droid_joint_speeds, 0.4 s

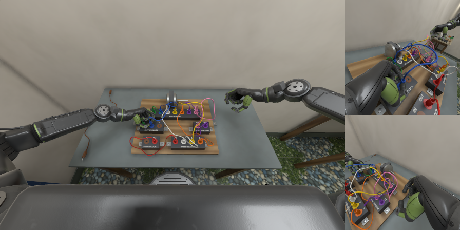R joints 80 79 -95 104 128 -41 -10, 429 -263 152, -25 54 -80, 91 40 -1, 12, tips 17 28 106, 17 66 108, 6 44 74, -10 41 66, -21 39 60. L joints 52 60 -82 105 127 -28 -12, 387 106 64, -39 -67 -63, -86 50 0, 2, tips 17 -35 107, 18 -57 108, 7 -46 62, -10 -43 56, -22 -42 51. Torso joints 430. Base. Head 0 56. Camera 93 -1 587, 56 0 -83, 0 -100 0

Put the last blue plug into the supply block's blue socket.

[0.00, 0.00, 0.00, 0.00, 0.00, 0.00, 0.00, 0.88, 0.000, 0.000, 0.000, 0.000, 0.000, 0.000, 0.000, 0.000, 0.000, 0.000, 0.000, 0.000, 0.000, 0.000, 0.000, -0.02, -0.01, 0.01, -0.02, 0.00, 0.00, -0.02, 1.00, 0.000, 0.000, 0.000, 0.000, 0.001, -0.003, 0.000, 0.000, 0.000, 0.000, 0.000, 0.000, 0.000, 0.000, 0.000, 0.000, 0.000, 0.000, 0.000, 0.00, 0.00]
